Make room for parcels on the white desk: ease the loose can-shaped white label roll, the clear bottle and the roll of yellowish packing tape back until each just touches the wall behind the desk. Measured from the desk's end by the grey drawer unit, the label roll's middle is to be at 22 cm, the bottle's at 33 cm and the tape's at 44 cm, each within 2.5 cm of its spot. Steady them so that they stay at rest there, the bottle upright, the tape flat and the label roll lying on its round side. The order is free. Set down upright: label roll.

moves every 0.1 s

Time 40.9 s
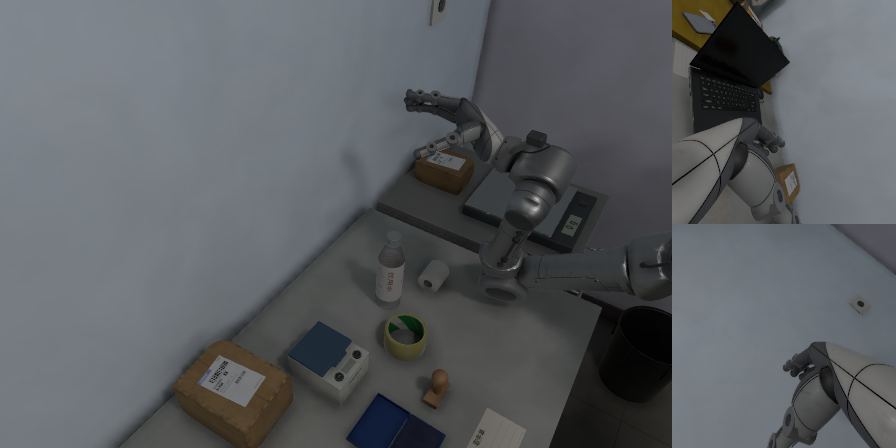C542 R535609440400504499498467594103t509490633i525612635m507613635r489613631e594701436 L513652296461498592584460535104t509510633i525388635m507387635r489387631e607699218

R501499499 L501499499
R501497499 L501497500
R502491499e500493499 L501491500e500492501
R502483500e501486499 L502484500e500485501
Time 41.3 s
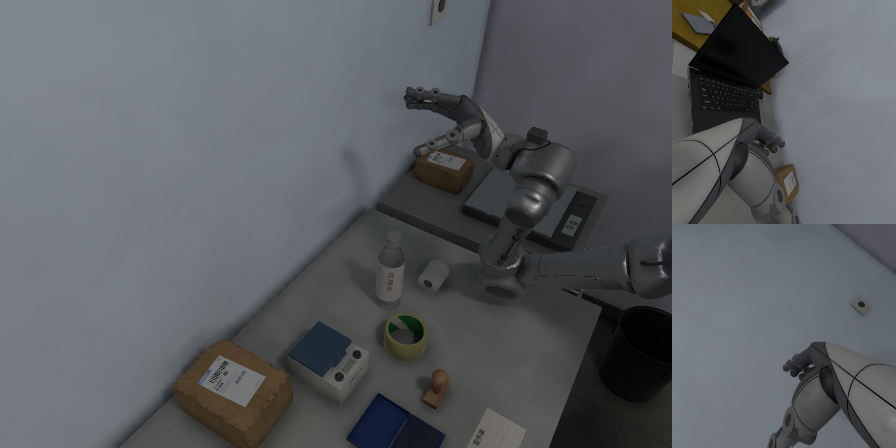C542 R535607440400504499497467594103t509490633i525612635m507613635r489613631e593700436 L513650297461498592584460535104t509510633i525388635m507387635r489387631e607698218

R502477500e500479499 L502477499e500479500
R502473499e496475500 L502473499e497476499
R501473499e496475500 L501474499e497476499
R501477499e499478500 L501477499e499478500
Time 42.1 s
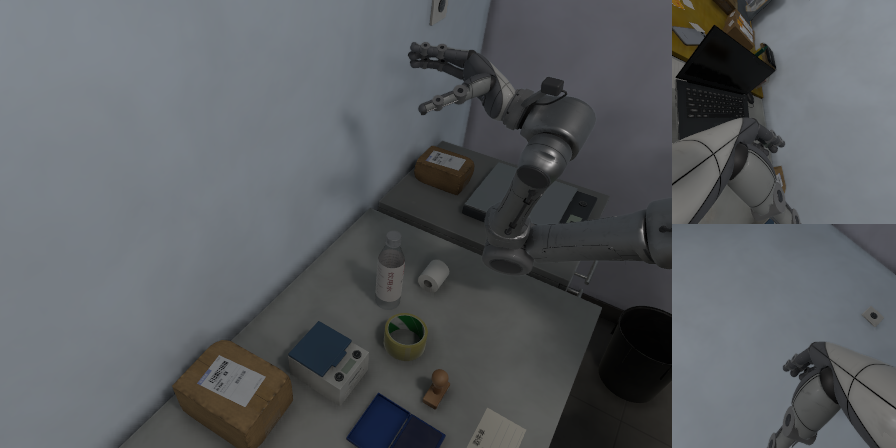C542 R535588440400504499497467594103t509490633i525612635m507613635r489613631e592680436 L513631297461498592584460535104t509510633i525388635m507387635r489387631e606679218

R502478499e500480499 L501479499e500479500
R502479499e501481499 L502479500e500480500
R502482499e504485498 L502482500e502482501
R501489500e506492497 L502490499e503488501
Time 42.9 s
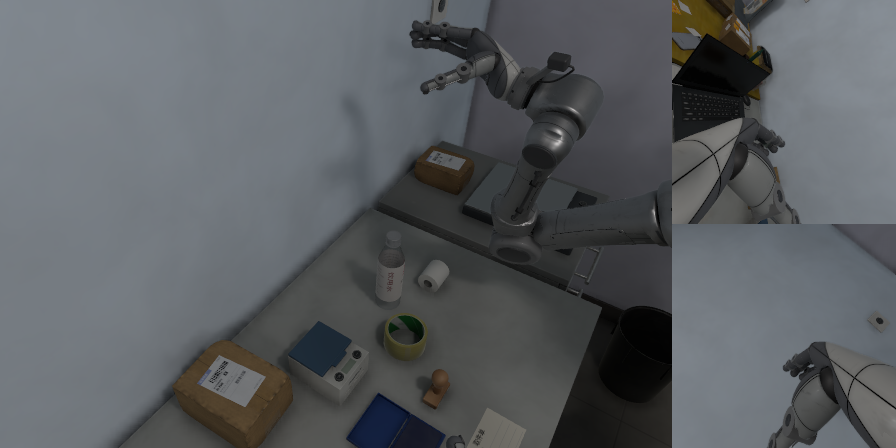C542 R535579440400504499497467594103t509490633i525612635m507613635r489613631e594671436 L513622296461498592584460535104t509510633i525388635m507387635r489387631e607669218

L501498500
R502499499
R499504498501500499500e505503503
R494512497501499497500e513505508
R490522496501497495500e522508513
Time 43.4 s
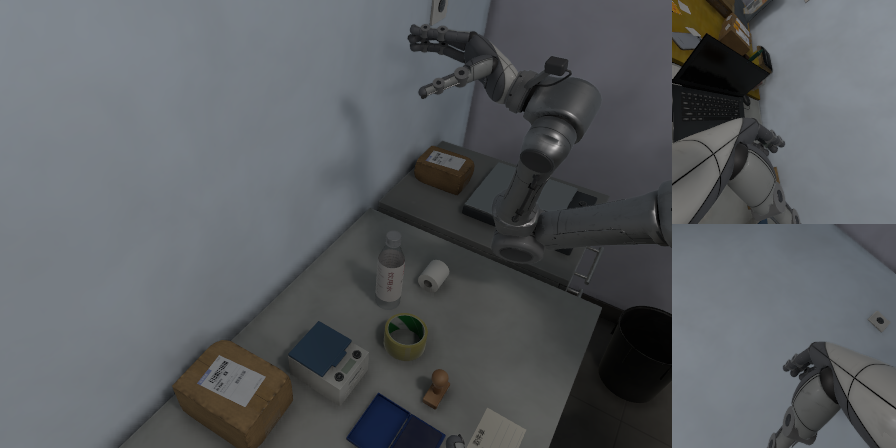C542 R534582439400506498496466594103t509490633i525612635m507613635r489613631e596672437 L513622296461498592584460535104t509510633i525388635m507387635r489387631e607669218

R487533495501497492500e531510518
R485546495502496489500e541510521
R484558494501495487500e549509524
R487570495500494485500e555506527
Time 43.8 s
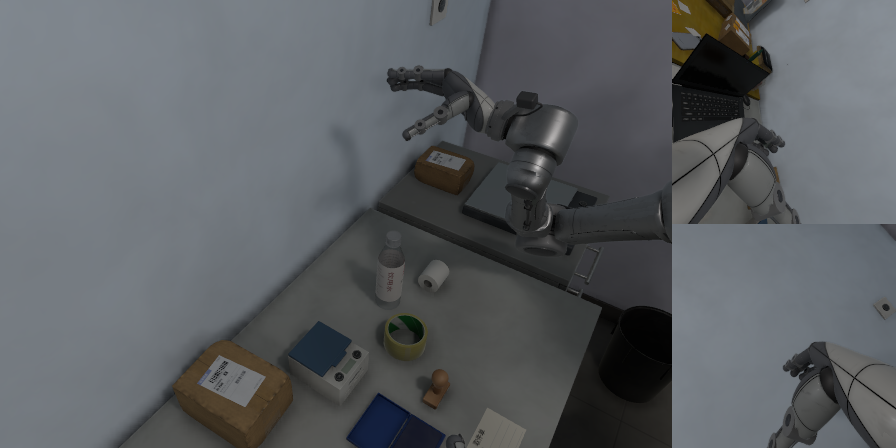C542 R527602437402521493486466593103t509490633i525612635m507613635r489613631e613676445 L513622297461498592584460535104t509510633i525388635m507387635r489387631e607669218

R492580497499495483500e558501528
R499587499498495481500e560495527
R508592500496495480500e560490525
R518592503495497480500e558486523
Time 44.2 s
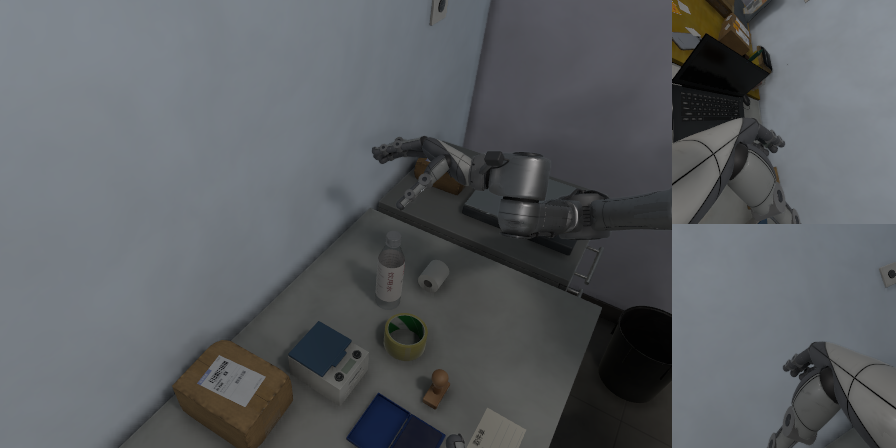C542 R525635436410542486473474593103t509490633i525612635m507613635r489613631e640675455 L513622297461498592584460535104t509510633i525388635m507387635r489387631e607669218

R526588505494498481500e553482520
R531580506494499482500e546480517
R532569506495500484500e538479514
R531555505496501486500e529481511
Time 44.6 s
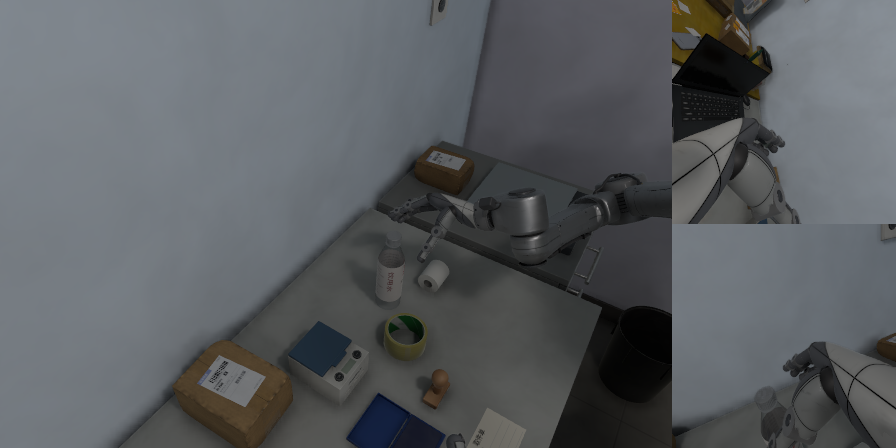C542 R537673438425562479467491594103t509490633i525612635m507613635r489613631e661668462 L513622297461498592584460535104t509510633i525388635m507387635r489387631e607669218

R526540504497501489500e520485508
R517524502498500493500e511490506
R508510501499500497500
hold
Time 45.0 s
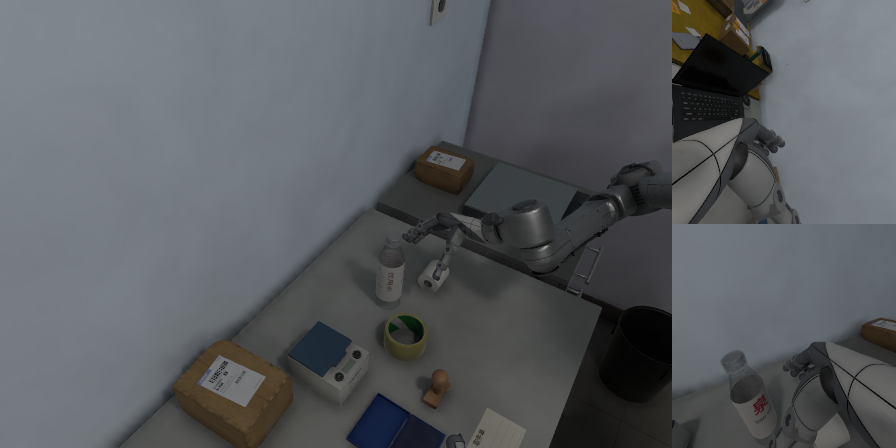C542 R546689439433570477467500594103t509490633i525612635m507613635r489613631e668664464 L513622297461498592584460535104t509510633i525388635m507387635r489387631e607669218

hold
hold
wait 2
R502497499
hold
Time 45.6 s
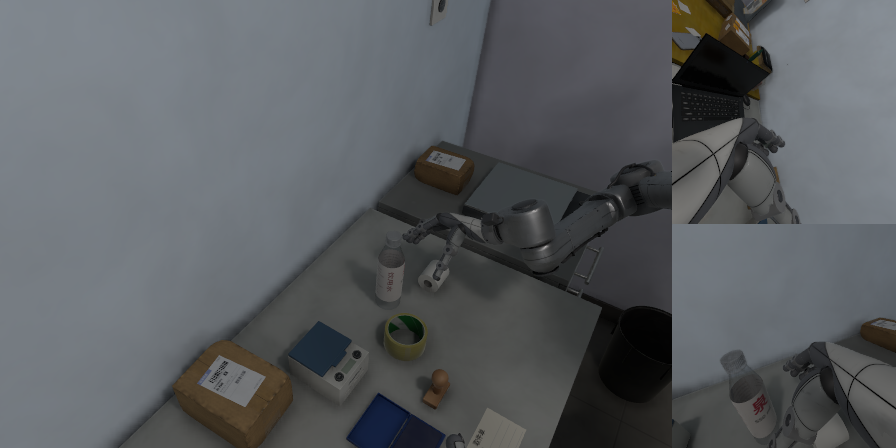C542 R546689439433571477467500594103t509490633i525612635m507613635r489613631e668664464 L513622297461498592584460535104t509510633i525388635m507387635r489387631e607669218

hold
hold
R495504500t500502501i500498501m500498500r500498500
R488510500t501505501i500494501m500494500r500494500
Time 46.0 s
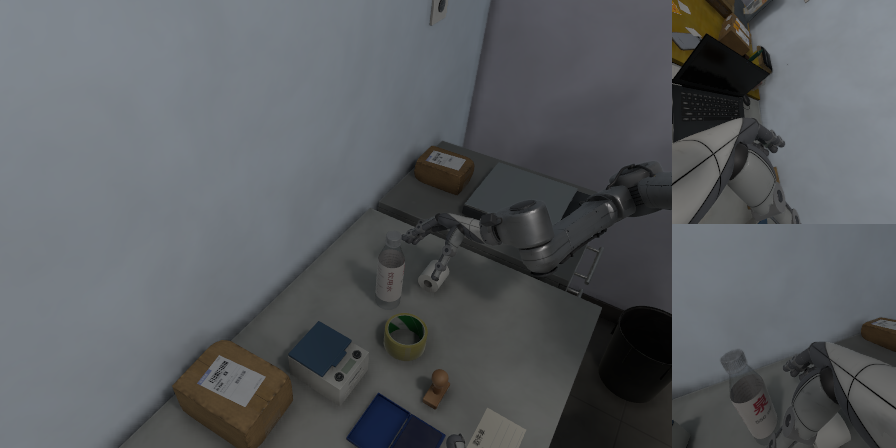C542 R545690439433571477467500594103t509491633i525611635m507612635r489612631e667664463 L513622297461498592584460535104t509510633i525388635m507387635r489387631e607669218

R481514498t501508500i500491500m500491500r500491500e480511495
R477516496t501505500i500499499m500495500r500495500e476512494
R477514494t501503500m500495500r500495500e475512493
R479510493t501505500i500500499m500495500r500495500
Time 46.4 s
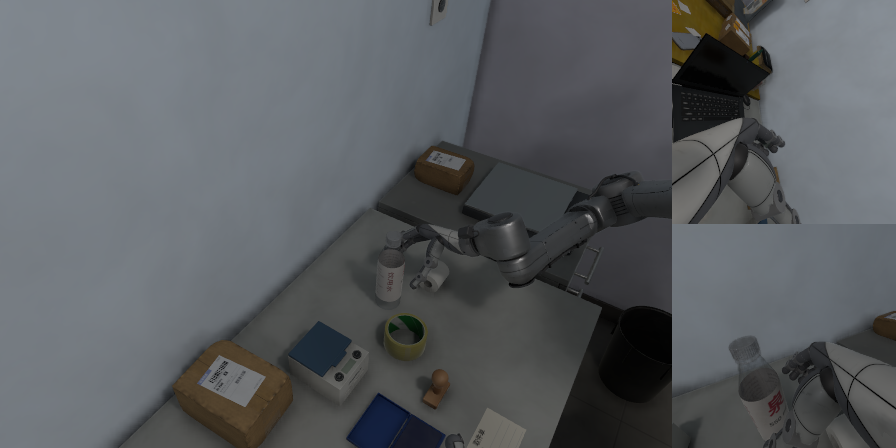C542 R536696438433571477467500594091t510498634i525606635m506604635r489605631e659669461 L513622297461498592584460535104t509510633i525388635m507387635r489387631e607669218

R484507494i500495500m500495500r500495500
R489505495t501504500i500494500m500495500r500495500
R495502497t501505500i500495500m500495500r500495500
R499499498t501505500i500495500m500495500r500495500
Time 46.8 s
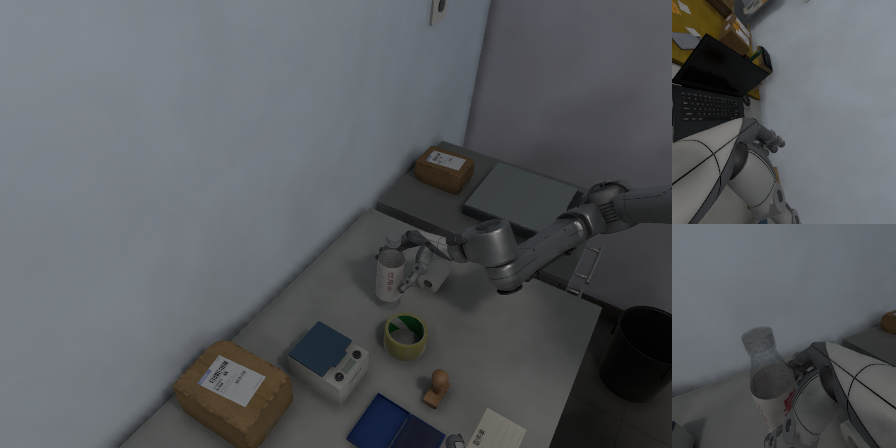C542 R530699437433571477467500594079t511503634i525600635m506598635r489598631e653673459 L513622297461498592584460535104t509510633i525388635m507387635r489387631e607669218

Rt501505500i500494500m500495500r500495500
Rt501505500i500494500m500495500r500495500
Rt501505500i500495500m500495500r500495500
Rt501504500i500495500m500495500r500495500
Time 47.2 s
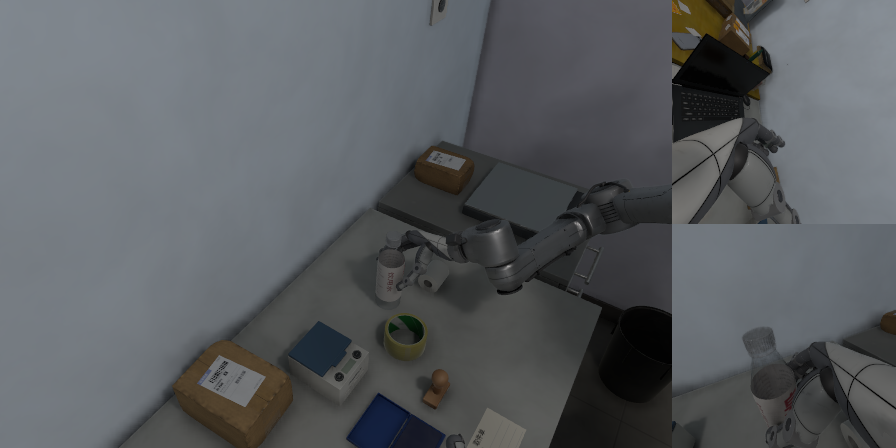C542 R530699437433571477467500594066t512510634i525593635m506591635r489591631e653673459 L513622297461498592584460535104t509510633i525388635m507387635r489387631e607669218

Rt501504500i500495500m500495500r500495500
Rt501505500i500495500m500495500r500495500
Ri500495500m500495500r500495500
Rt501504500i500495500m500495500r500495500
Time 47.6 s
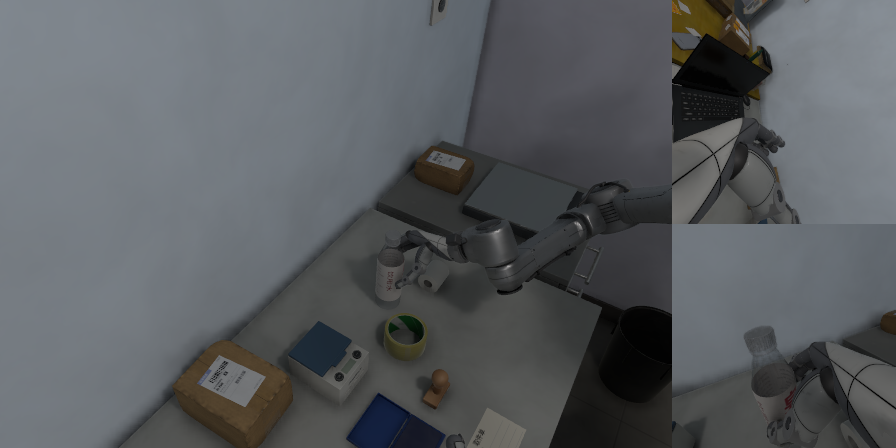C542 R530699437433571477467500594054t513515634i525586635m506585635r489584631e653673459 L513622297461498592584460535104t509510633i525388635m507387635r489387631e607669218

Rt500499500i500495500m500499500r500495500
Rt500501500i500499500
Rt500506500i500499500m500499500
Rt501510500i500498500m500498500
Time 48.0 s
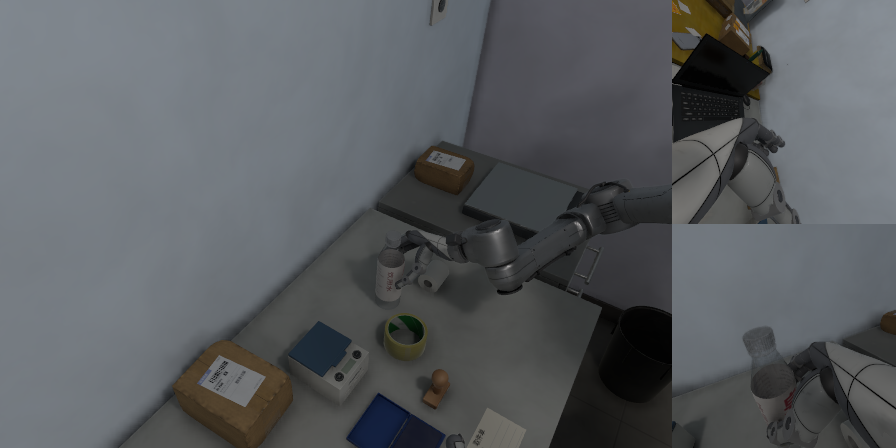C542 R530699437433571477467500594053t513515634i525585635m506584636r489580631e653673459 L513622297461498592584460535104t509510633i525388635m507387635r489387631e607669218

Rt501509499m500498499
Rt500508499i500495499m500496499r500498500
R500498500t500508499i500494499m500495499
R497492501500501500500t500507499r500498500
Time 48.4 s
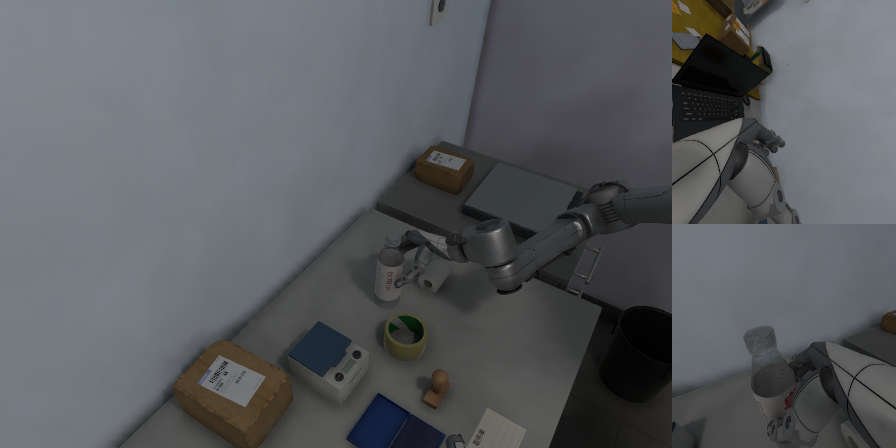C542 R530698437433571477467500594051t513517634i525584635m506584635r489579631e653673459 L513622297461498592584460535104t509510633i525388635m507387635r489387631e607669218

R492486501500503500500t500508499
R484485502500508500500e473504495
R477489503500513500500e463510487
R473494503500516500500e457515479
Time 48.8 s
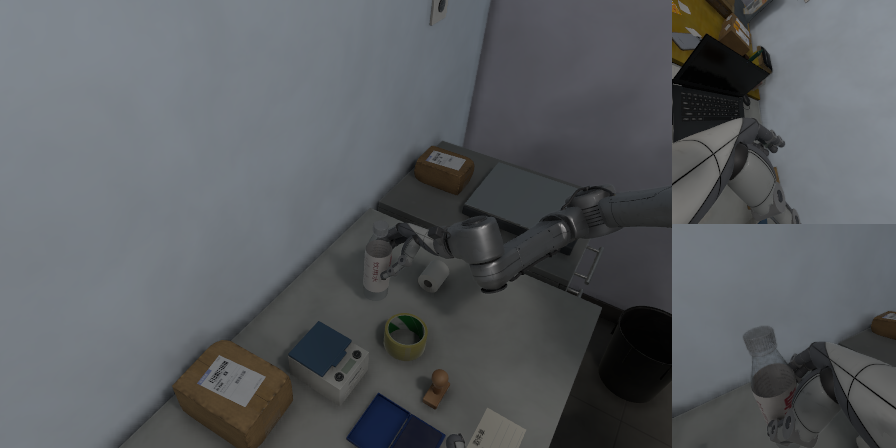C542 R522694439431571486481500598050t513517634i525584635m506583635r489578631e643674457 L513622297460498592584460535104t509510633i525388635m507387635r489387631e607669218

R472496502500518500500e454517474
R471497502500519500500e452515472 L502499499
R471498502501518500500
R471498503501518500500
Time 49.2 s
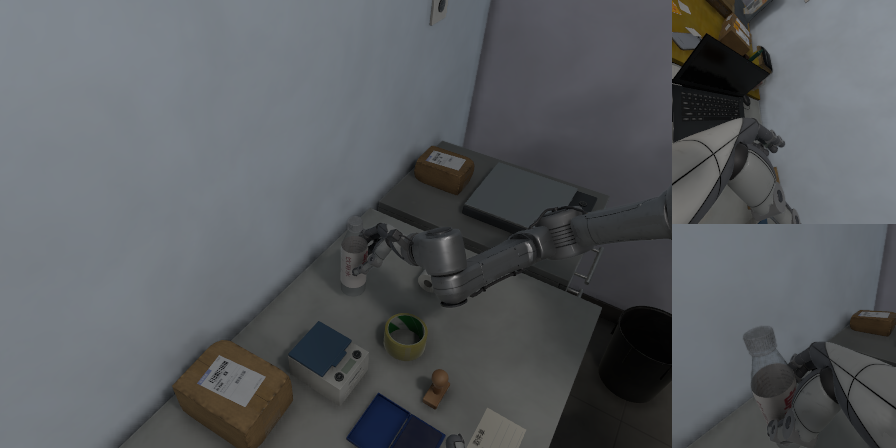C542 R509693442430571505507500600050t513517634i525584635m506583635r489578631e624680446 L513622297461498592584460535104t509510633i525388635m507387635r489387631e607669218

R471498503500519500500
R470499502500519500500
R470500502500519500500e453494468
R470501503501518500500
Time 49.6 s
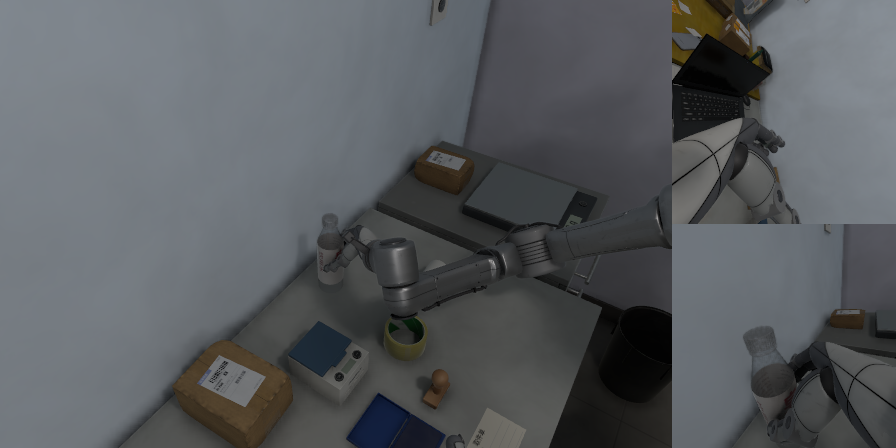C542 R496694444434571524535500594050t513517634i525584635m506583635r489578631e604681433 L513622296460498592584460535104t509510633i525388635m507387635r489387631e607669218

R470501505501517500500
R473505507500513500500
R476508510500508501500
R483509510
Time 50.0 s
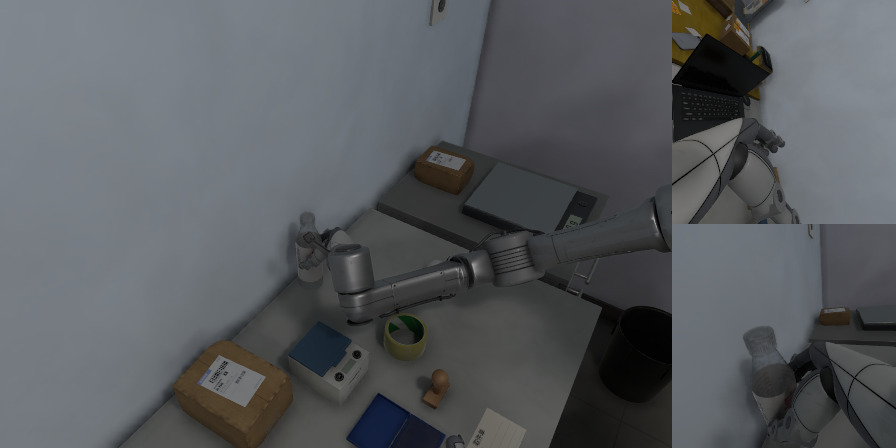C542 R485697449439571535550500587050t513517634i525584635m506583635r489578631e588676423 L513622296461498592584460535104t509510633i525388635m507387635r489387631e607669218

R489507508
R496503505
R500500501500500500500
hold
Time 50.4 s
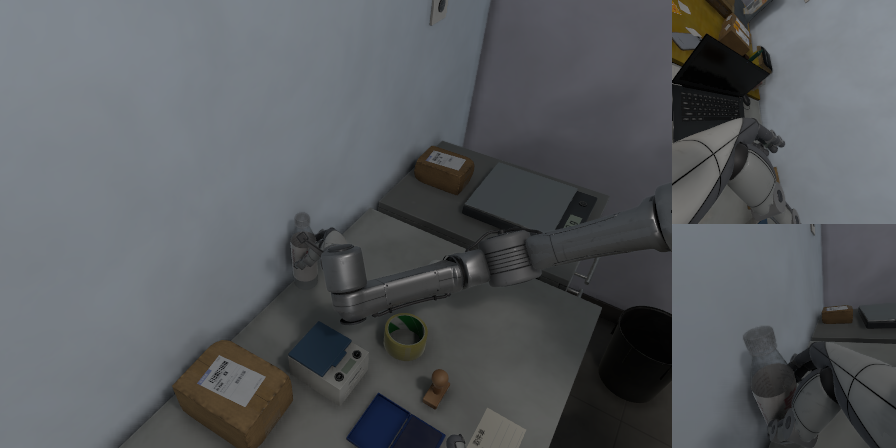C542 R483698450439571535550500587050t513517634i525584635m506583635r489578631e586674421 L513622297461498592584460535104t509510633i525388635m507387635r489387631e607669218

hold
R500499500
R499499501
R497498502
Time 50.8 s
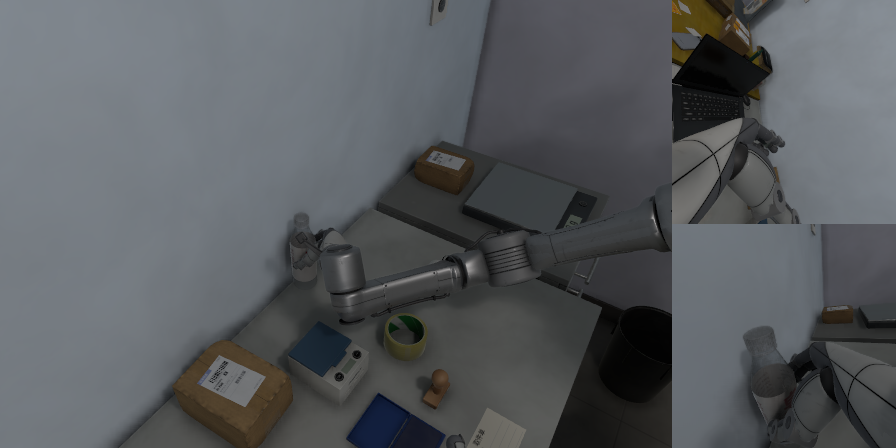C542 R482699451439571535550500587050t513517634i525584635m506583635r489578631e586674421 L513622296461498592584460535104t509510633i525388635m507387635r489387631e607669218

R496498503
R497498503
R497499503
R497498503
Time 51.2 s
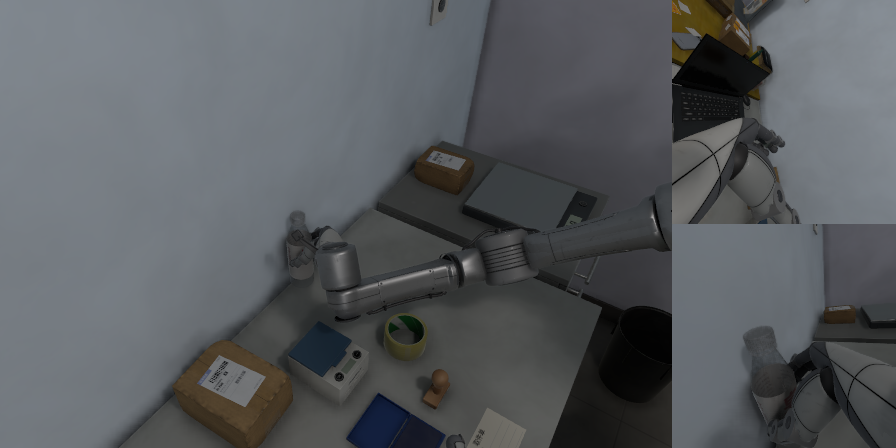C542 R480699452439571535550500587050t513517634i525584635m506583635r489578631e584673421 L513622297461498592584460535104t509510633i525388635m507387635r489387631e607669218

R496498503
R496498503
R502498499
hold
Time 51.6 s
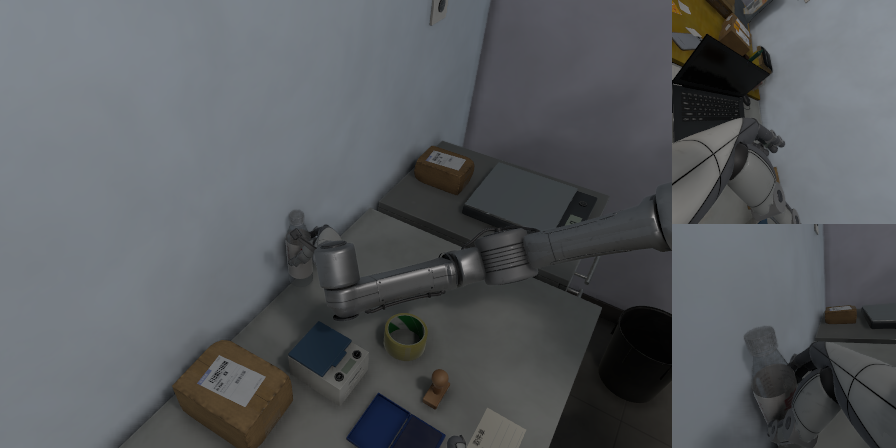C542 R480698452439571535550500587050t513516634i525583635m506583635r489578631e583672421 L513622296461498592584460535104t509510633i525388635m507387635r489387631e607669218

hold
hold
hold
hold
R501500499
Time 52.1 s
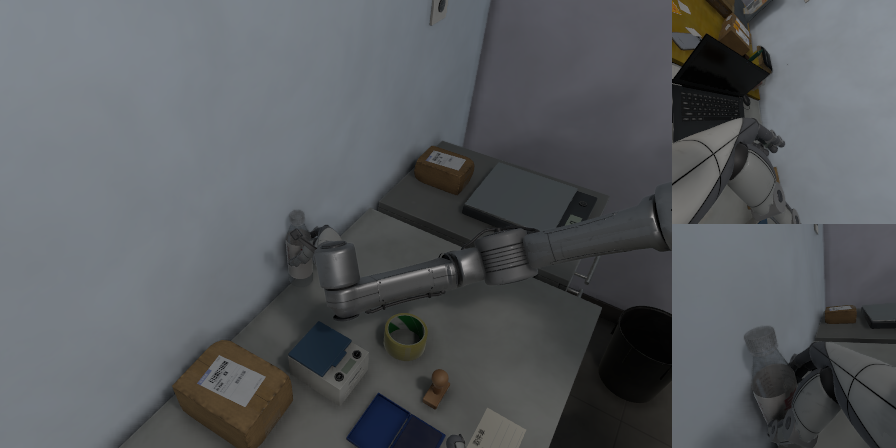C542 R479698453439571535550500587050t513516634i525583635m506583635r489578631e584672421 L513622296461498592584460535104t509510633i525388635m507387635r489387631e607669218

hold
R501500500
R501499500
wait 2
Rt500504500i499499500m500499500
Rt500499500i500500501m500499500
Ri500501500m500501500r500501500
hold
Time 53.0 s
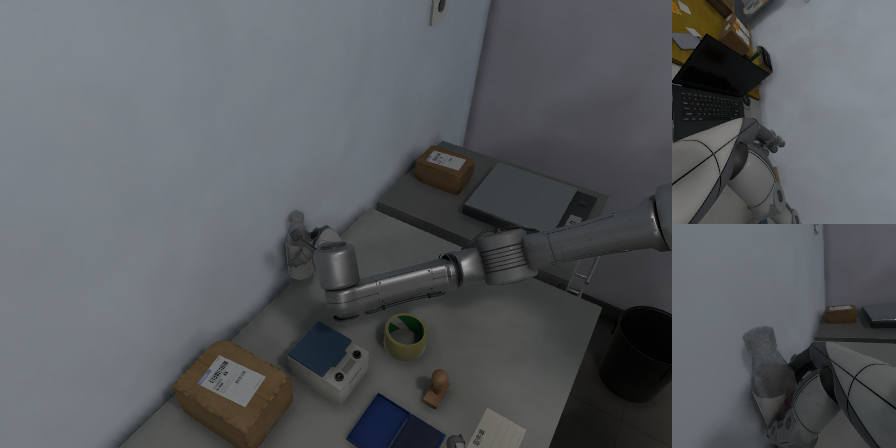C542 R479699453439571535550500587053t513515634i525584635m506584635r489578631e584672420 L513622296461498592584460535104t509510633i525388635m507387635r489387631e607669218

Rt500499500i500501499m500502500r500502500
Ri500501500r500502500
Rt499495500i500505500m500505500r500506500
Rt499494500i500507500m500508500r500511500
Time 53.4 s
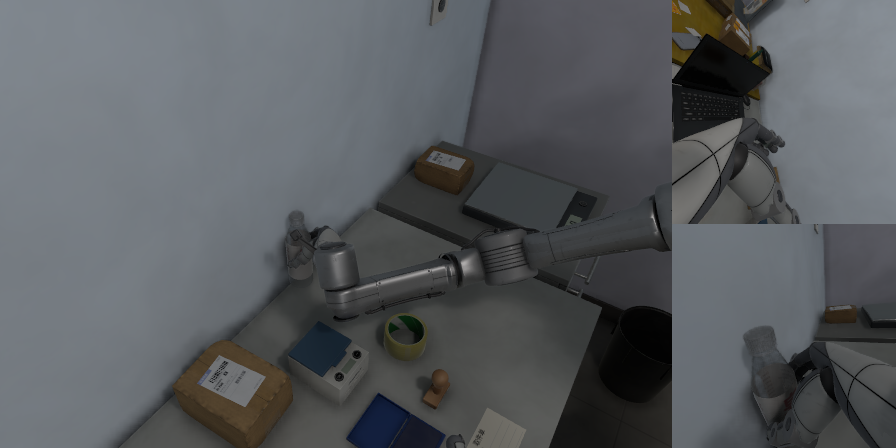C542 R479699453439571535550500587059t512512634i525587635m506587635r489583631e584673420 L513622296461498592584460535104t509510633i525388635m507387635r489387631e607669218

Rt499496500r500512500
Ri500504500
hold
hold
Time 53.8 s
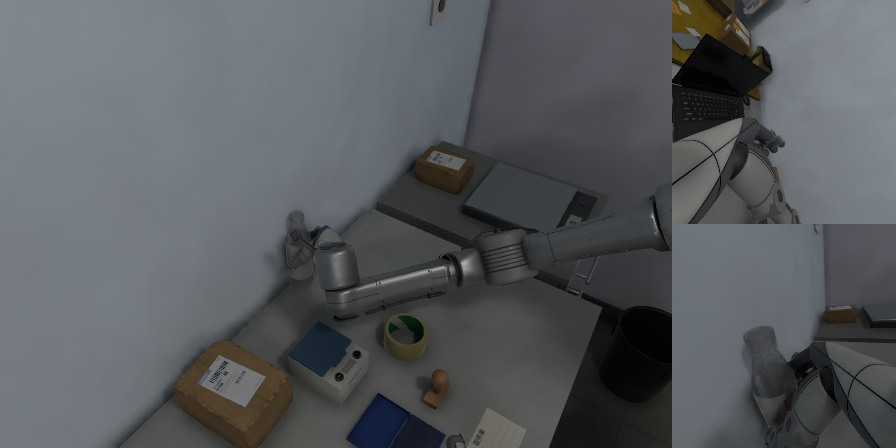C542 R479699453439571535550500587067t512509634i525593635m506593635r489593631e584673420 L513622296461498592584460535104t509510633i525388635m507387635r489387631e607669218

R506497497t500498500i499502500m500502500r500503500
R515493492t500497500i499503500m500503500
R527490487500498500500
R540488484500496500500
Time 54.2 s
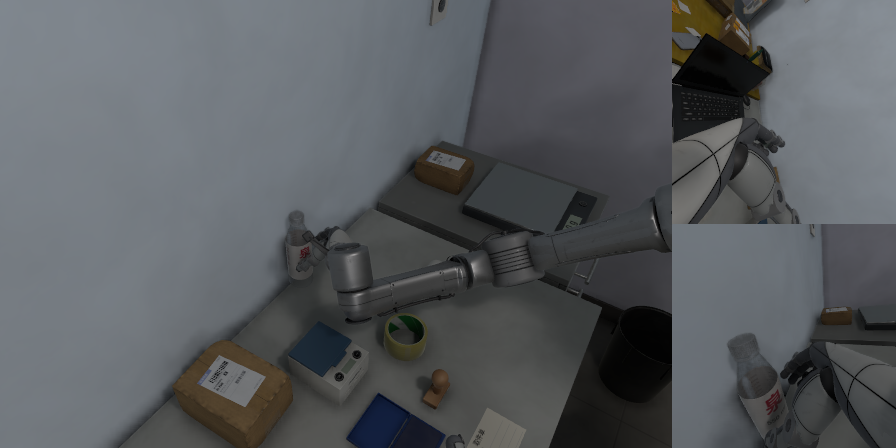C542 R487696448438571534548500588072t511506634i524595635m506595635r489596631e588676422 L513622296461498592584460535104t509510633i525388635m507387635r489387631e607669218

R544490488501492500500t500498500i500502500m500502500r500502500
R540495497501487501500m500502500
R536499505502483501500r500502500
R533501508502482500500t500499500i500501500
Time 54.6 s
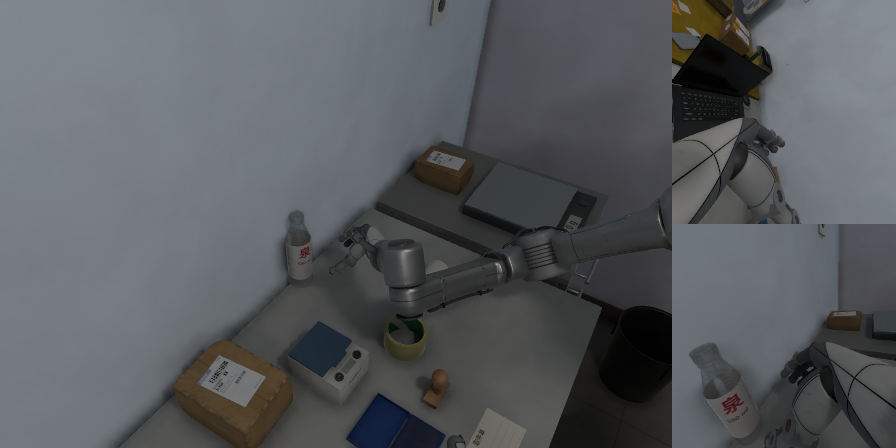C542 R502694446433570524533499594076t511505634i525597635m506597635r489598631e608683433 L513622296461498592584460535104t509510633i525388635m507387635r489387631e607669218

R532501507502482500500
R532501507502481501500
R531501507501481501500e551490535
R531501507501482500500e549485534
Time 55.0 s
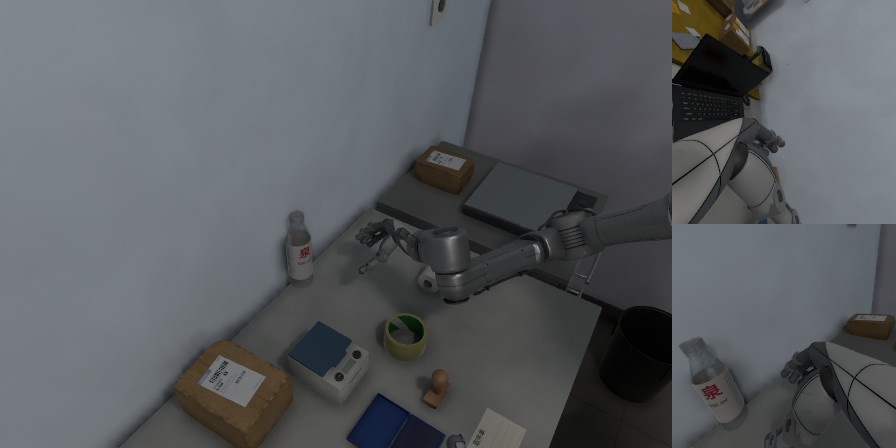C542 R516695449428569504502496600076t511504634i525597635m506597635r489598631e630682447 L513622297461498592584460535104t509510633i525388635m507387635r489387631e607669218

R531501507502482500500e549481531
R531501507502481501500e550478529
R531500507501481501500e549474527
R531501507501482501500e547472524
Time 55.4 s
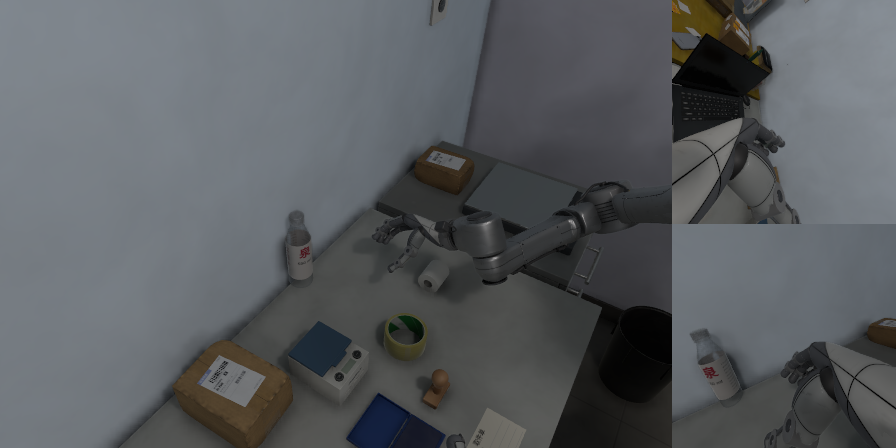C542 R529696450429569486475494597076t511504634i525597635m506597635r489598631e652673459 L513622297461498592584460535104t509510633i525388635m507387635r489387631e607669218

R530501507502482501500
R530501507502481501500
R530500506501481500500
R531500506501482500500
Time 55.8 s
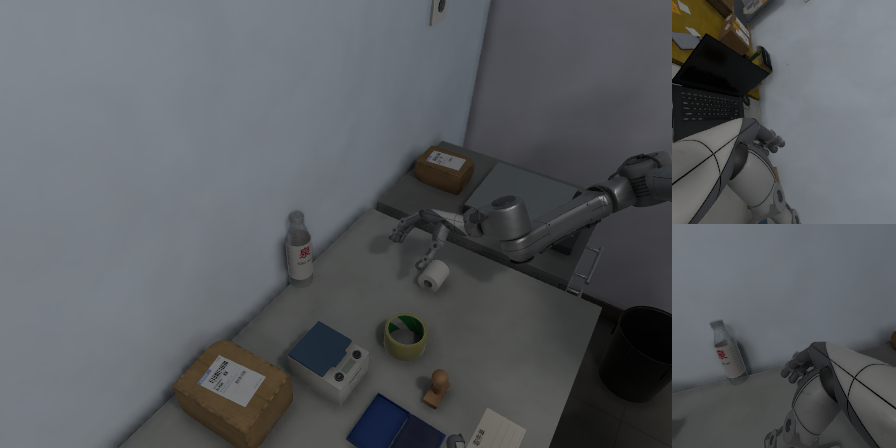C542 R542697452435569469450491586076t511504634i525597635m506597635r489598631e671659466 L513622297461498592584460535104t509510633i525388635m507387635r489387631e607669218

R530500506502482501500e532469509
R530501507502481501500
R528501507501482501500
R528501506501483501500
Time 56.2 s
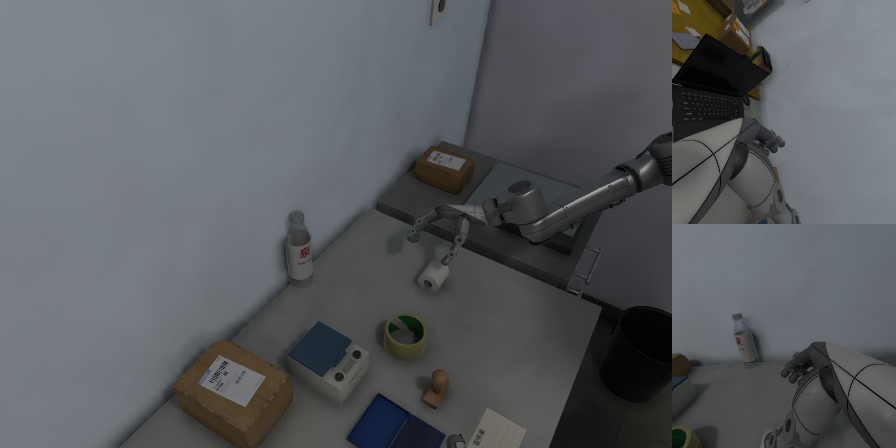C542 R555698454445570454429489569076t511504634i525597635m506597635r489598631e684647468 L513622297461498592584460535104t509510633i525388635m507387635r489387631e607669218

R524501505501485501500
R518500503501488500500
R511499502500493500500
R505499500
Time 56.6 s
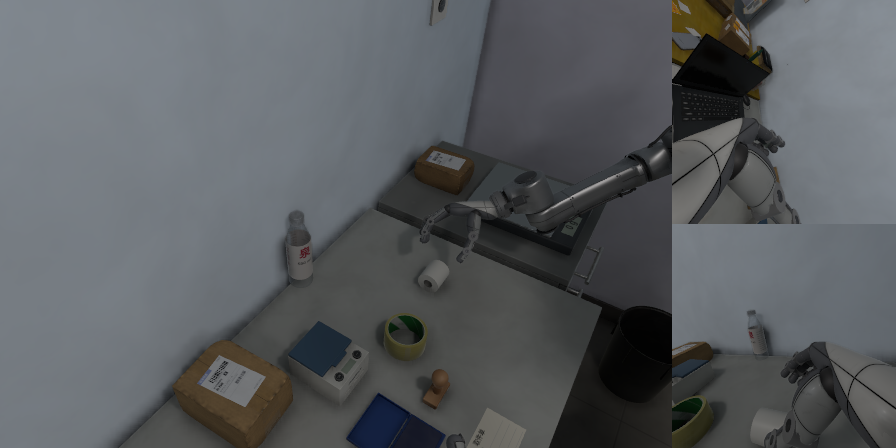C542 R562698455452570447419488558076t511504634i525597635m506597635r489598631e689640469 L513622297461498592584460535104t509510633i525388635m507387635r489387631e607669218

hold
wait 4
R500500500
hold
R501499499
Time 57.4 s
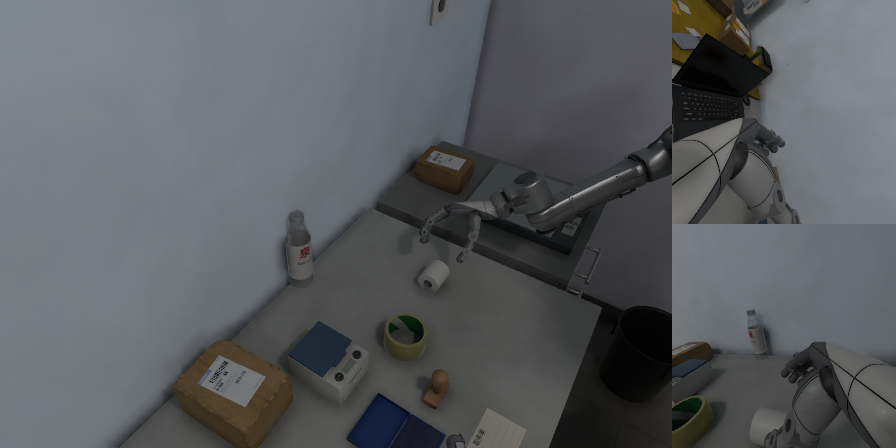C542 R561699455452570447420488558076t511504634i525597635m506597635r489598631e689640469 L513622297461498592584460535104t509510633i525388635m507387635r489387631e607669218

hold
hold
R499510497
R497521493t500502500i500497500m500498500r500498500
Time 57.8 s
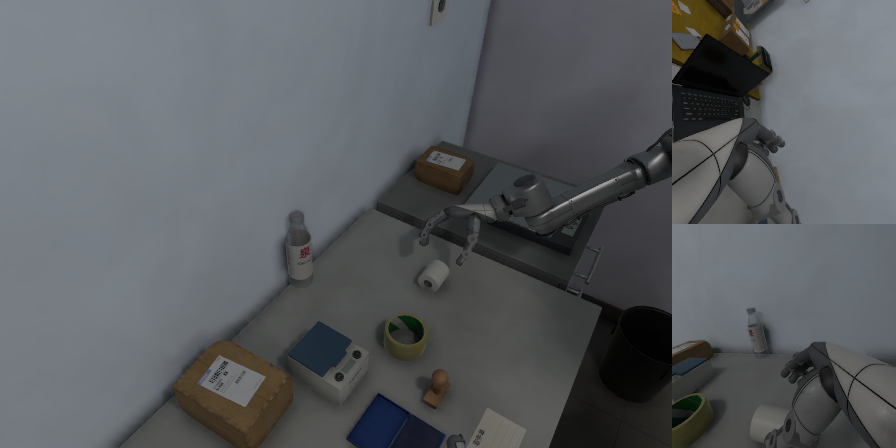C542 R561702454452570447419488558076t511504634i525597635m506597635r489598631e689642468 L513622296461498592584460535104t509510633i525388635m507387635r489387631e607669218

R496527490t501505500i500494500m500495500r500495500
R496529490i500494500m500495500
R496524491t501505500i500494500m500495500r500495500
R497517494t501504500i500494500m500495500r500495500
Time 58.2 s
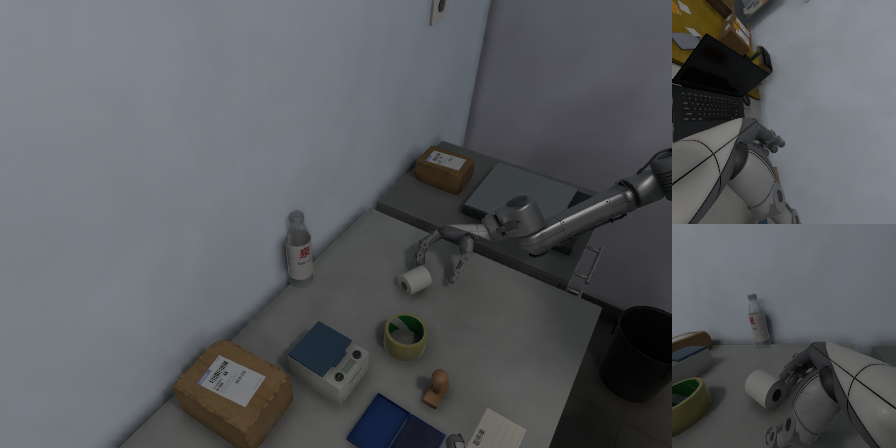C542 R559713451452570447419488558064t512510634i525590635m506591635r489592631e686654464 L513622297461498592584460535104t509510633i525388635m507387635r489387631e607669218

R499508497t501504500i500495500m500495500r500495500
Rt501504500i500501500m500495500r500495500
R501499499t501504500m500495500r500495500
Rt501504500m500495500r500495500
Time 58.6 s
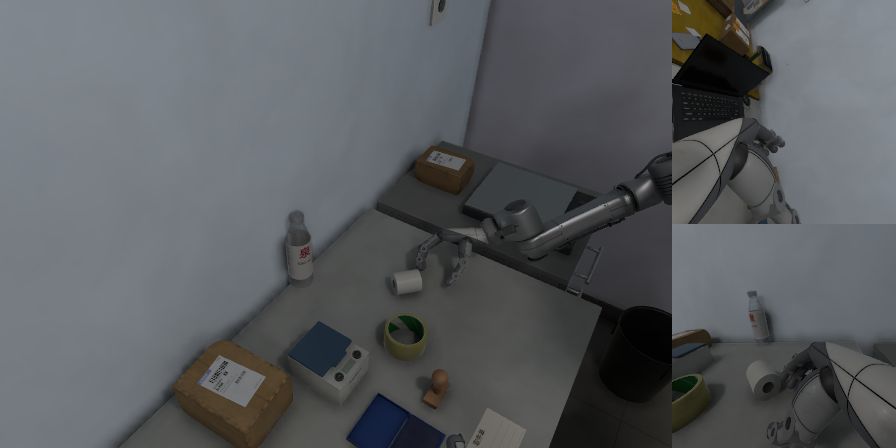C542 R558715450452570447420488558057t513514634i525589635m506586635r489586631e686656463 L513622297461498592584460535104t509510633i525388635m507387635r489387631e607669218

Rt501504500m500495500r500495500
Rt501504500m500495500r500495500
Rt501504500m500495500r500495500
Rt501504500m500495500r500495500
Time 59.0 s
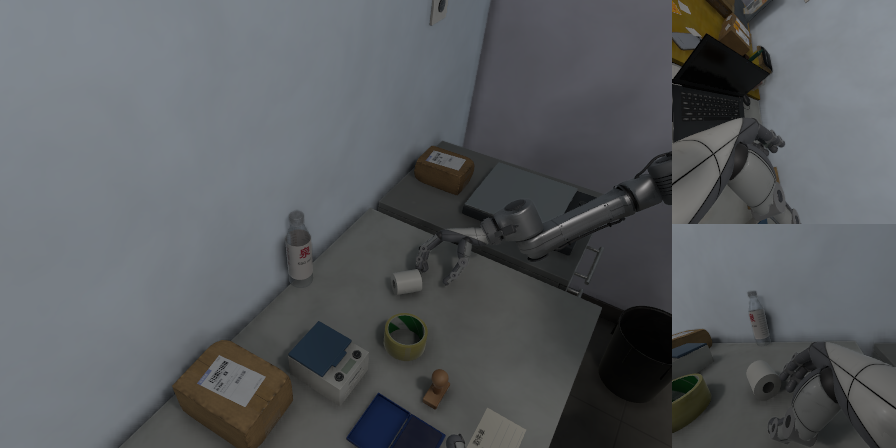C542 R558715450452570447420488558049t513519634i525590635m506579635r489580631e686656463 L513622297461498592584460535104t509510633i525388635m507387635r489387631e607669218

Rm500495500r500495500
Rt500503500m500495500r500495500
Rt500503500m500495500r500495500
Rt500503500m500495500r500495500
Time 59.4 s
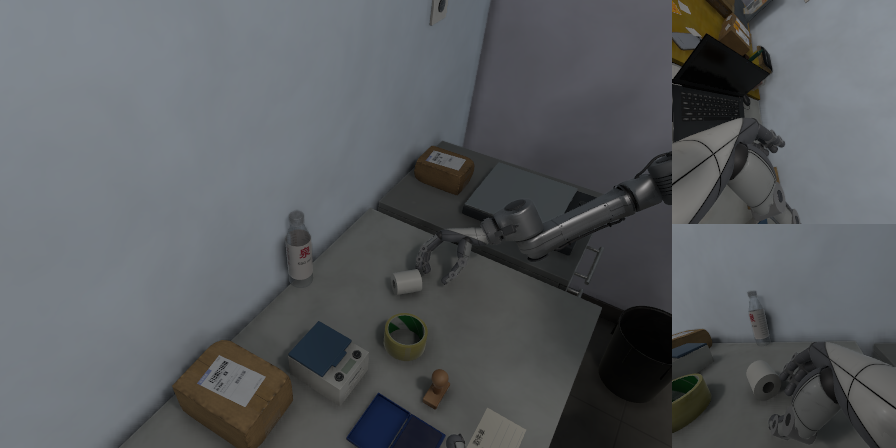C542 R558715450452570447420488558041t514523634i525590635m506572635r489573631e686656463 L513622297461498592584460535104t509510633i525388635m507387635r489387631e607669218

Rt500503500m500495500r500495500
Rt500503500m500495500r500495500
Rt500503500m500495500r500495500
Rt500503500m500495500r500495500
